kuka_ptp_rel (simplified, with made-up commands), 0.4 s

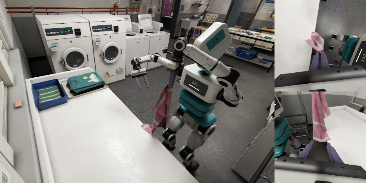R joints 115 86 -109 102 -36 74 -61, 411 -279 1068, 12 81 -57, 96 -24 -14, 59. L joints 136 3 -96 55 -47 111 -9, 424 7 1262, -2 -3 -100, -93 -38 3, 7. Torso joints 350. Base. Camera 1037 528 1731, -47 -68 -57, -84 53 6

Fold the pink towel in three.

R: PTP_REL {A1 0.16, A2 0.00, A3 0.13, A4 0.02, A5 -0.01, A6 0.14, A7 0.23}
L: PTP_REL {A1 1.12, A2 -0.77, A3 -0.29, A4 0.45, A5 0.57, A6 -0.07, A7 -11.64}
L: GRIP(7.3)
SET_torso({t1 -1.5})
